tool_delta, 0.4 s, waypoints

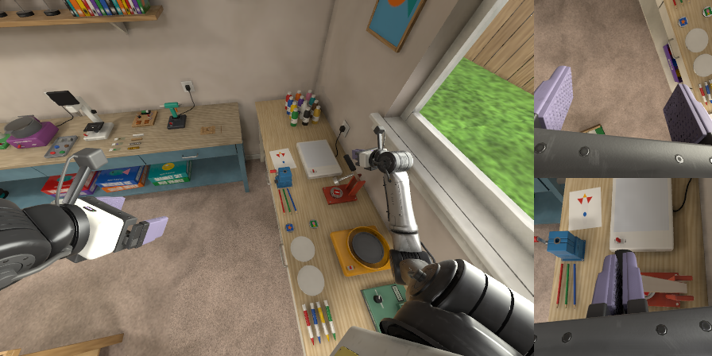R 375 554 507, -24 61 76, 95 0 30, 5. L -251 322 134, 15 84 53, 93 7 -37, 94. Base. Camera 913, 0 82 57, 100 0 0

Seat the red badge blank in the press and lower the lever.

R496500508500500500503 L500500500 B500500500
